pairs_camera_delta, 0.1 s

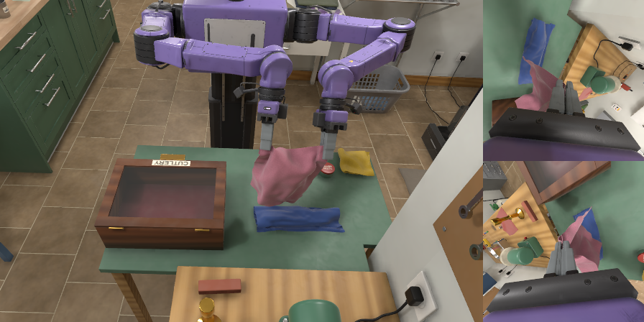R 66 -44 914, -7 94 34, 21 -32 93, 3. L 236 -17 940, -7 98 18, 24 19 -95, 6. Base. Camera 931, 4 -68 -73

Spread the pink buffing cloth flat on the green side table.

R: position x=-3 y=+6 z=+8 rotation rx=-1.0 ry=-7.2 rz=-4.0 grip=+1 | L: position x=+5 y=-9 z=-6 rotation rx=+4.0 ry=+7.4 rz=+0.6 grip=+1 | base forward=+0 left=+0 turn_left=+0.0
